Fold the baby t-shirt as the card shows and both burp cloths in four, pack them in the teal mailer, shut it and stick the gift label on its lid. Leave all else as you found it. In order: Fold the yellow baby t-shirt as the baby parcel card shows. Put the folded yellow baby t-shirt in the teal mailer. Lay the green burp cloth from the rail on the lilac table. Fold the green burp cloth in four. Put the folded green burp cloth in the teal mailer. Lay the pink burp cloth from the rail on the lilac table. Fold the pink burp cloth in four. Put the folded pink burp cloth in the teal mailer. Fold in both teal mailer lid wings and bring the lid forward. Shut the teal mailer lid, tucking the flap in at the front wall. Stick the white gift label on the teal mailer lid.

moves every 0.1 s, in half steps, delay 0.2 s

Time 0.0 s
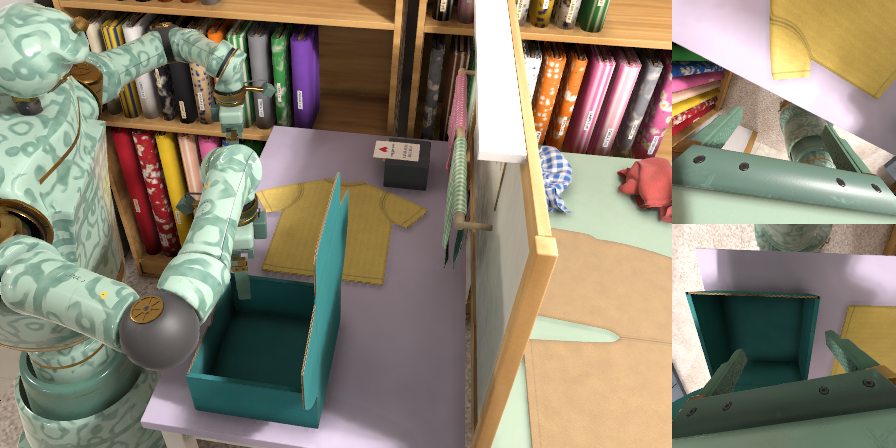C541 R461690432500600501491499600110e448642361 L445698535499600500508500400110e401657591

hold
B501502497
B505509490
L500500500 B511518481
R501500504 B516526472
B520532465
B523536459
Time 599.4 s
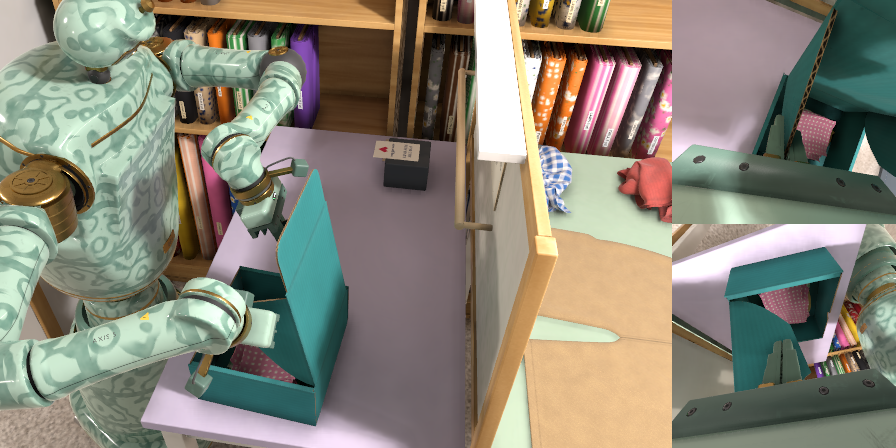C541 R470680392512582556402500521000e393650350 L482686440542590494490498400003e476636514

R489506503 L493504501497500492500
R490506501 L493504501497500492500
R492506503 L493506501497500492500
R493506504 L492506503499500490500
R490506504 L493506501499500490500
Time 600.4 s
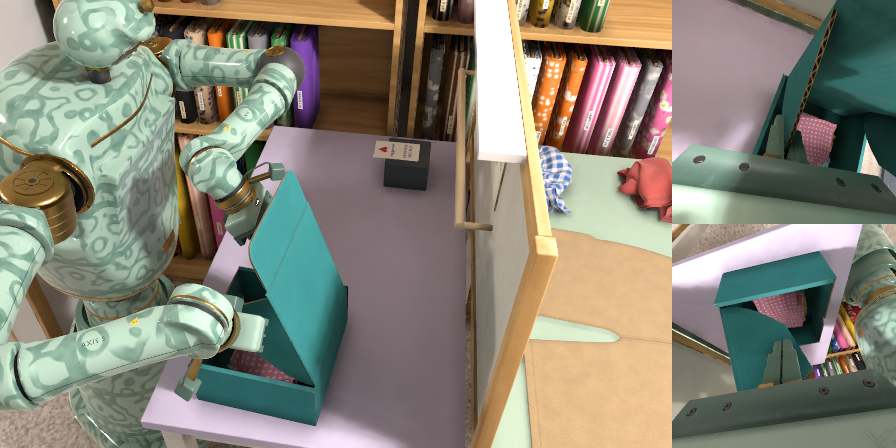C541 R465684393512582556402500521001e388650349 L478690441555583490490495401003e475636513

R492508503 L493506501497500492500
R492508503 L493506501497500492500
R492508503 L493508501497500492500
R492508503 L493508501497500492500
R493508504 L493508501497500492500
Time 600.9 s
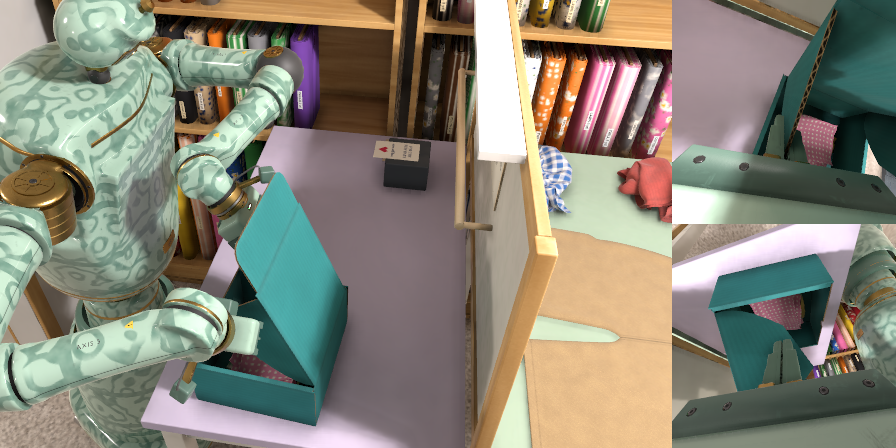C541 R463686393512582556402500521001e386650349 L477692442561578489489494401003e474635512

R493508504 L493506501497500492500
R493508501 L493506501497500492500
R493508501 L494508500497502492500e497510492
R493508501500498500500 L494508500497502492500
R493508504 L493508501497500492500
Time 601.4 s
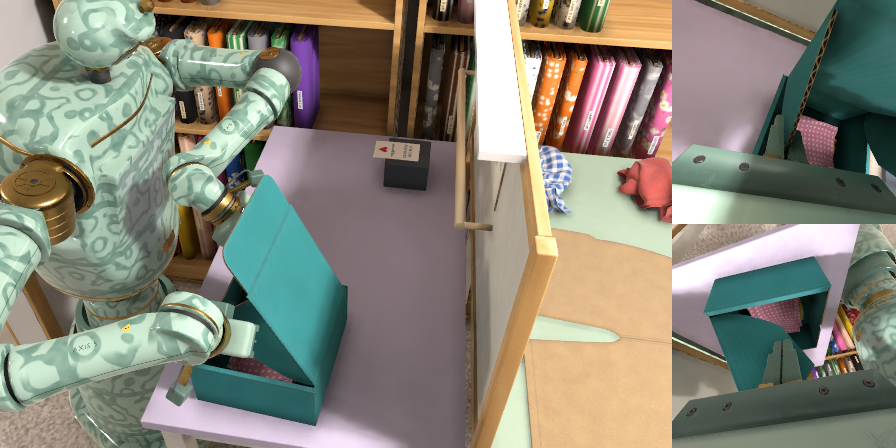C541 R462688394512582556402500521000e384650349 L475694442567573487489493401003e473635510

R494508503 L494508503499500493500
R494508503 L494508503499500493500
R494508503 L496508501499500493500
R494510503 L494508500497500492500
R493510501 L494508500497500492500e489486486
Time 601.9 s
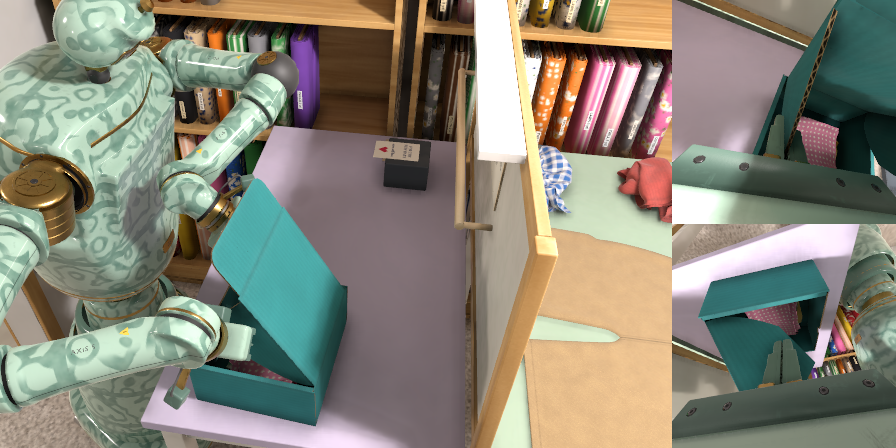C541 R460691394512582556402500520001e383650349 L474696442572568486488492401003e472636508

L496504501499500493500
hold
hold
hold
hold
R500498503
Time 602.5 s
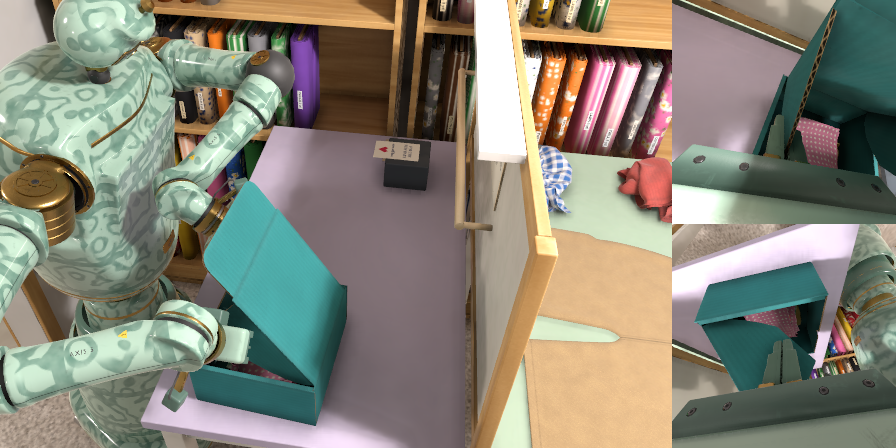C541 R459692394512582556402500520001e382650349 L474698442574565486488492401003e471634506

hold
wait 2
R499496499
R499494496
R499492493
R497490492
